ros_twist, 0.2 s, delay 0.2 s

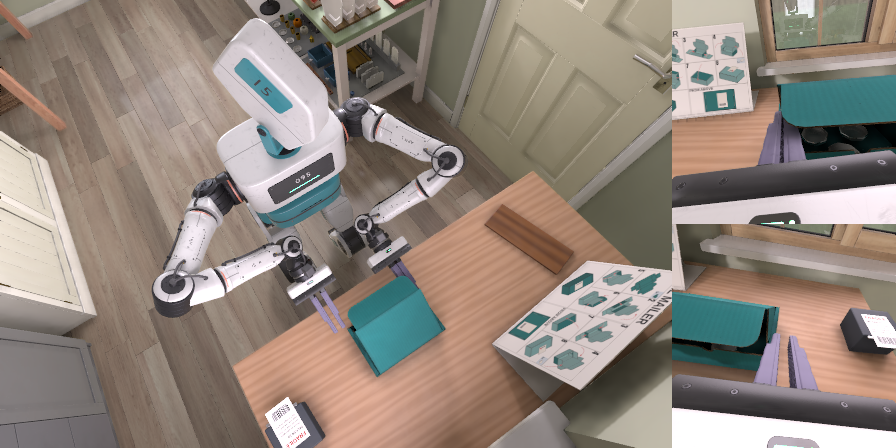R 508 -130 917, 86 2 -51, 1 -100 -1, 14. L 556 113 887, 98 3 -20, 4 -100 6, 2. Base. Camera 682 -133 1954, -39 14 -91, 53 84 -9

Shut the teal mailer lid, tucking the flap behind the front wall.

right_twist: {linear: {x: -0.016, y: 0.030, z: 0.095}, angular: {x: -0.29, y: 0.16, z: 0.61}}
right_gripper: {position: 0.014}
left_twist: {linear: {x: 0.000, y: 0.000, z: 0.000}, angular: {x: 0.00, y: 0.00, z: 0.00}}
left_gripper: {position: 0.000}
cmd_vel: {linear: {x: 0.000, y: 0.000}, angular: {z: 0.00}}
